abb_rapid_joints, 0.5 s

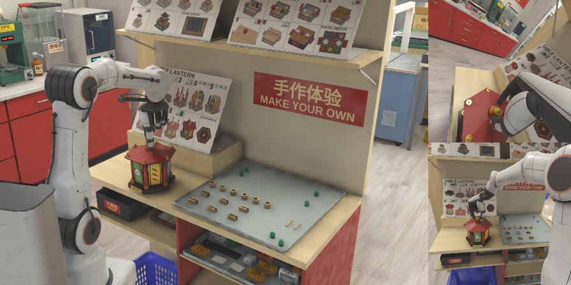R joints 9 4 104 16 52 -66, 631 7 180, -1 -1 -100, 89 46 -1, 20, tips 21 38 177, 22 96 178, 9 62 105, -14 57 94, -30 55 84. Torso joints 453. Base. Camera -814 -572 831, 90 21 -39, 22 -97 0
MoveAbsJ [8.7,4.3,103.7,15.7,52.1,-65.8], vmax, fine, tool0;
g_MoveTo 19.8;
Set_thumb [21.3,37.7,176.9];
Set_index [21.6,95.8,177.7];
Set_middle [9.0,61.6,104.9];
Set_ring [-13.7,57.0,93.6];
Set_little [-30.0,55.2,84.3];
Set_torso [453.1];
Set_base [0.0,0.0,0.0];

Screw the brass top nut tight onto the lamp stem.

MoveAbsJ [13.0,19.3,84.8,12.3,89.1,-118.7], vmax, fine, tool0;
g_MoveTo 19.3;
Set_thumb [21.4,37.7,177.0];
Set_index [21.4,95.1,177.6];
Set_middle [8.6,62.1,104.9];
Set_ring [-13.8,56.9,93.5];
Set_little [-29.7,55.1,84.2];
Set_base [-0.1,-0.1,0.0];
